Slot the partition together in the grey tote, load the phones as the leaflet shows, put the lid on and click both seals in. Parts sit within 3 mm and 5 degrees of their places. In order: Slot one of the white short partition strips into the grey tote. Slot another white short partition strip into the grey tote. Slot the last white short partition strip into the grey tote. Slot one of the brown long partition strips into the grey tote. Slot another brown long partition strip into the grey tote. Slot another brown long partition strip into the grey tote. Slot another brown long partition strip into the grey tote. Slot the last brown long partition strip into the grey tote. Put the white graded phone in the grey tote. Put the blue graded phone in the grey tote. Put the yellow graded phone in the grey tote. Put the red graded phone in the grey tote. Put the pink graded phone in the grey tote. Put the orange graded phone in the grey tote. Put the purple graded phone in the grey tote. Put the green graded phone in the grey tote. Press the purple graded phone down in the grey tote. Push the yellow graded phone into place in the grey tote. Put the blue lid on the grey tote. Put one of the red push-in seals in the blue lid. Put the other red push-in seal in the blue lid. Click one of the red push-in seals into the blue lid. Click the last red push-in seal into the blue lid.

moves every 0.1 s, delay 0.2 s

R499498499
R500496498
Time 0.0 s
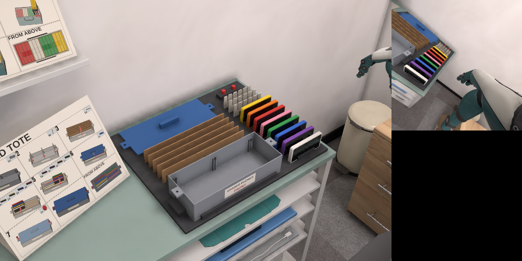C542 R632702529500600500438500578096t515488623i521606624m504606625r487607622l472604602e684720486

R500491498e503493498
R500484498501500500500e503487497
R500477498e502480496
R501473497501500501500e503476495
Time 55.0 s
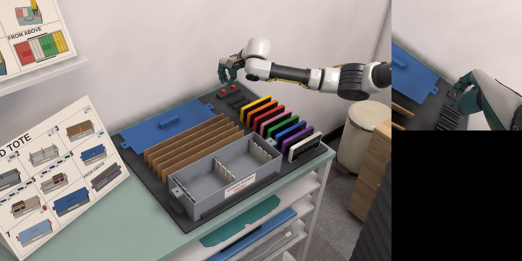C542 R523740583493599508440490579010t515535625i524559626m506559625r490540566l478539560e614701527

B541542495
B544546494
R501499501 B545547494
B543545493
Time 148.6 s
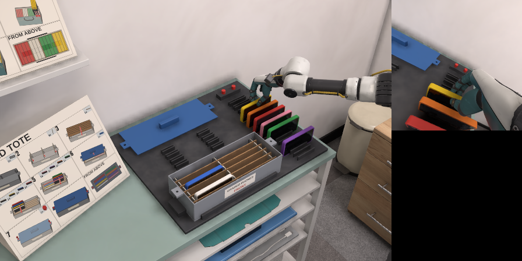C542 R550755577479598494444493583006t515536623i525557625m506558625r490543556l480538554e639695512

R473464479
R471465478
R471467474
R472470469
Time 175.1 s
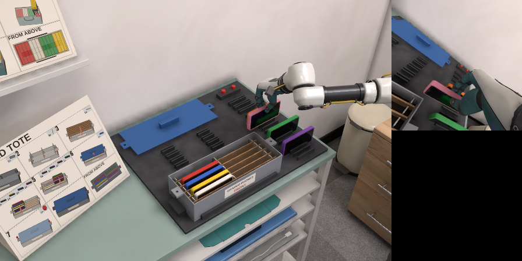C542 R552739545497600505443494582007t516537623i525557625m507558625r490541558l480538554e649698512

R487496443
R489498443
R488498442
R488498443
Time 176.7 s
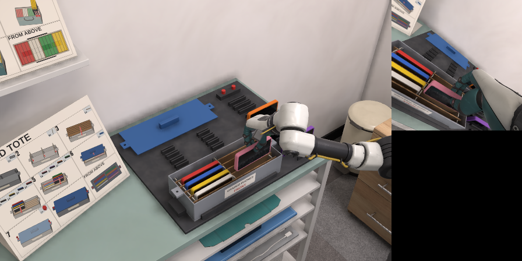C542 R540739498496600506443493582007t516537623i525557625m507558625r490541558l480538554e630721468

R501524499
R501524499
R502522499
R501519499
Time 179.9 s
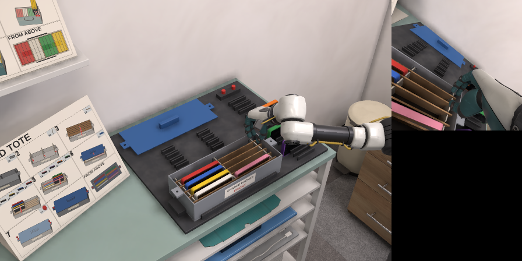C542 R543747522496600507444492582018t516530624i524563625m507563626r490541562l479539558e638717485

R509498562500499500500
R509499561r500500502
R511500561
R515504555
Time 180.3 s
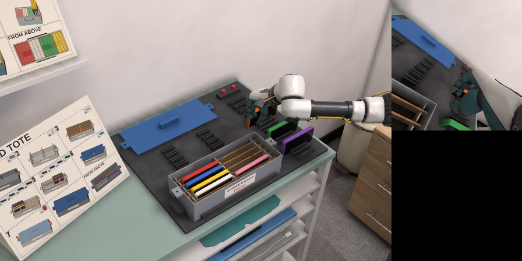C542 R547748546496600506443493582017t515531625i524563625m507563626r491541565l479539559e642707502

R519507546
R522510534
R520509522
R513506510
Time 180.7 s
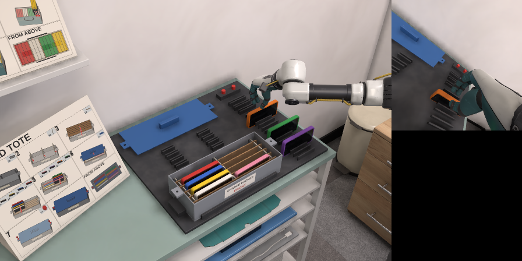C542 R552750566496600506443493582017t515531625i524563625m507563626r491541566l479539559e643699510

hold
hold
hold
hold
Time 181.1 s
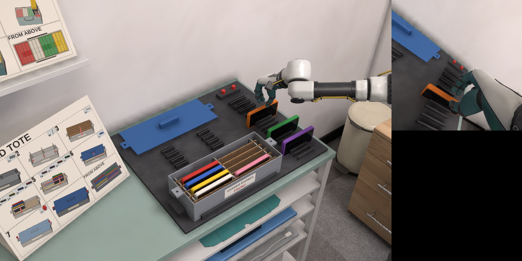C542 R557753571496600506443493582017t515531625i524563625m507563626r490541566l479539559e646697513

hold
R500505499499499500500
R499511499
R499515498
R500513499
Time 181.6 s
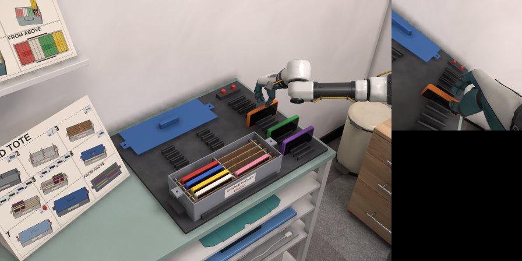C542 R556754571496600505442493581017t515531625i524563625m507563626r490541566l479539559e645698512

R501508498
R501502499
hold
hold
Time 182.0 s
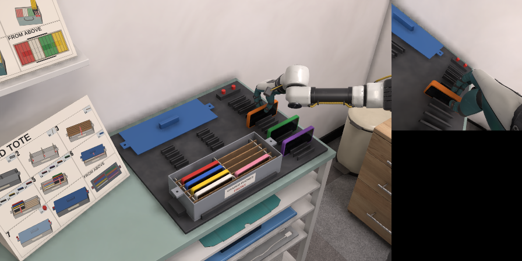C542 R556759570496600505442494581017t515531625i524563625m507563626r491541566l479539559e644700509

hold
Rt500506500i499495500m500494500
hold
Rt500506500i500495500m500494500
Rt500503499i500498500m500498499
Rt502519493i499492497m499491495r500500499l500500499
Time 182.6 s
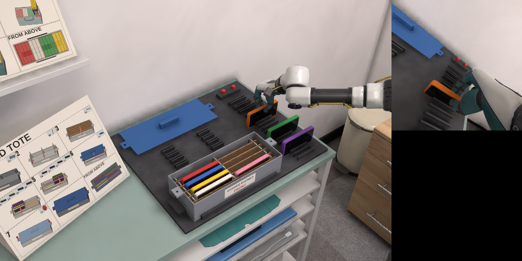C542 R556759570496600505442493581011t515534625i524560626m507559626r491541566l479539559e643700509

Rt504535483i497484493m498484491r499500497l501500497
Rt507544473i496478489m498478487
Rt507543474r500500497
Rt507542475i497478489m500478487r500500497l501501497
Ri501477489
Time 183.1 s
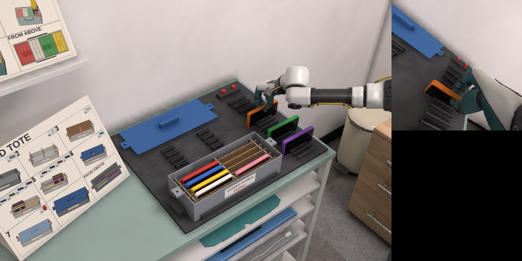C542 R556759570496600505442493581007t514537624i522558625m505558625r490541563l479539557e643700509

Ri500477489r500500497
Rr500501497l500500498
hold
hold
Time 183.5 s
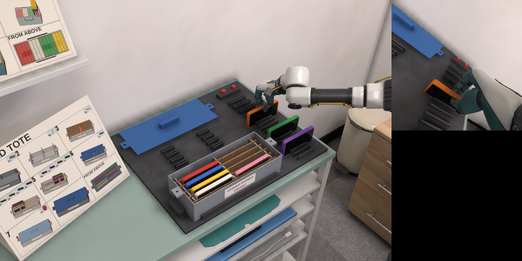C542 R556759570496600505442493581006t515537624i522559625m505558625r490541560l479540554e643700509

Rt505542475r500501498l500501498
hold
R501497498
R501496498r499501499l500501499
hold
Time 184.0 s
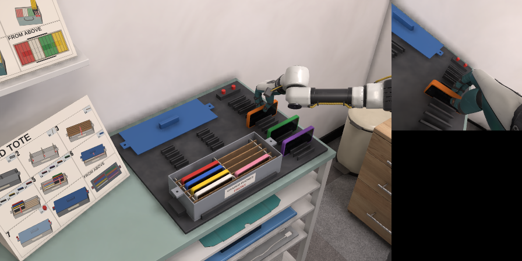C542 R556759570496600505442493581006t515537624i524558625m505558625r490542557l479541551e643700509

R501497499
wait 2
Rl502497503
hold
Rl502497503
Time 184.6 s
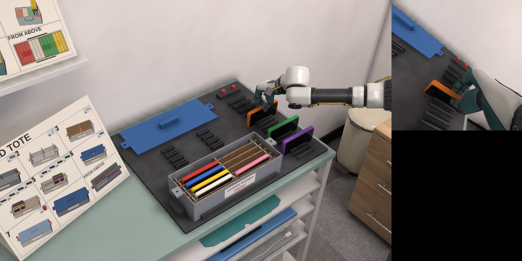C542 R556759570496600505442493581006t515537624i524558625m505558625r490543556l478542551e644700510

hold
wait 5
R499486497
R495475495
R487466490
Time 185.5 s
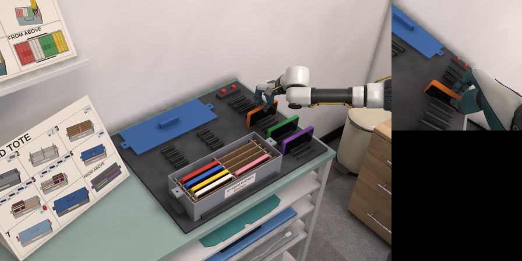C542 R556759570496600505442493581006t515537624i524558625m505558625r490543556l480538553e644700509

R480465484
R474465480
R472466478
R472468475
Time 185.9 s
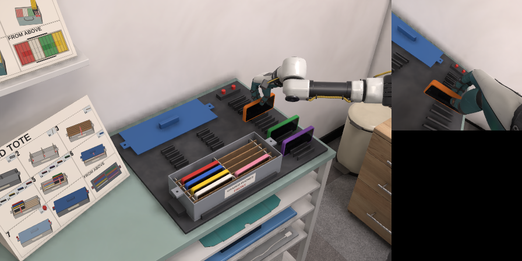C542 R551748566496600505442493581006t515537624i524558625m505558625r490543556l480538553e643698511

R474470471
R479478460
R486487449
R491495441
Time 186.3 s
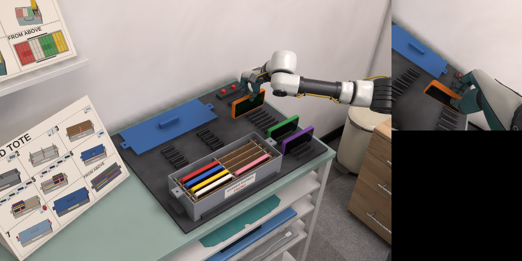C542 R540736557496600505442493581006t515537624i524558625m505558625r490543556l480538553e634699507

R494497439
R494498439
R494498439
R493498441
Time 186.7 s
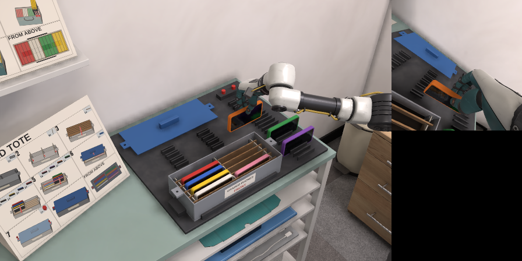C542 R536735535496600506442493581006t515537624i524558625m505558625r490543556l480538553e630706497

R493499443
R495503457500500499500
R498509472
R500508487
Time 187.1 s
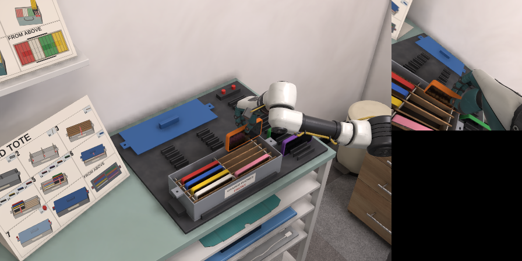C542 R533735513496600506442493581006t515537624i524558625m505558625r490543556l480538553e626714481

hold
hold
hold
hold
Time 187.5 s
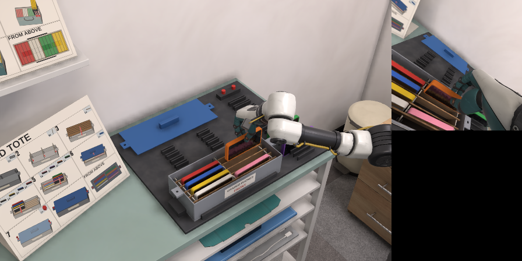C542 R533738508497600506442493581006t515537624i524558625m505558625r490543556l480538553e625716475

R501504498500501501500
R502511498501501502500
R502519498
R502521499
R501523499
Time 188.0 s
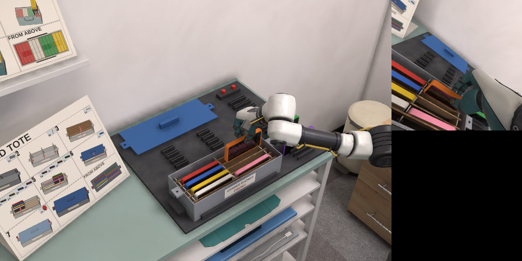C542 R533740508496600506443493582006t515537624i524558625m505558625r490543556l480538553e626717474

R501522499
R501520499
R502517499
R502513499
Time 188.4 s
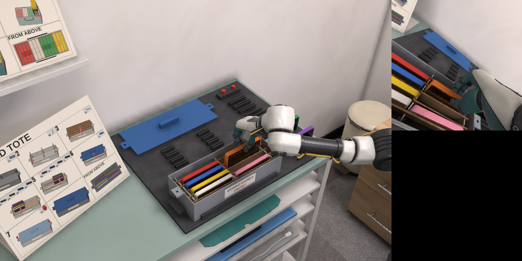C542 R533749508495600506443492582006t515537624i524558625m505558625r490543556l480538553e628719472

R501510499
R501505499
hold
hold
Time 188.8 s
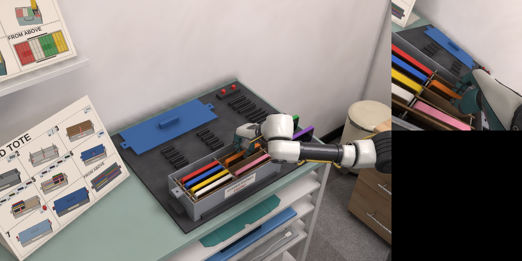C542 R533756508495600506443492582006t515537624i524558625m505558625r490543556l480538553e629720471

hold
Rt503533483i497483492m500483491l500500501
Rt501512496i499494498m500494497
Rt500499500i500501500m499501500l501500500
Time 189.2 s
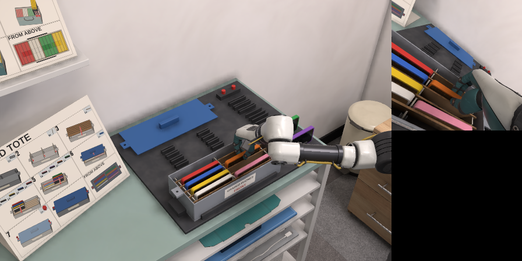C542 R533757508495600506443492582006t515537624i524558625m505558625r490543556l480538553e629720471

Rt500498500i500504500m499503500l501500500
Rt500496500i500506500m499505500
Rt501495500i499505500m500505500r500498503l500500503
Rt501496500i499502501m501502500r501497504
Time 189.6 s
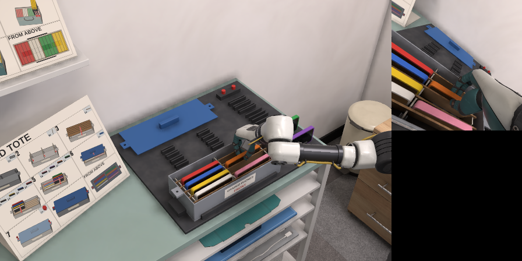C542 R533757508495600506443492582012t514534625i525560625m505561626r490543556l479538554e629720471

Rt500499500i499499500m501499500r500498506
Rl500501503
Rt500501500r500500503
Rr500500502l500501502
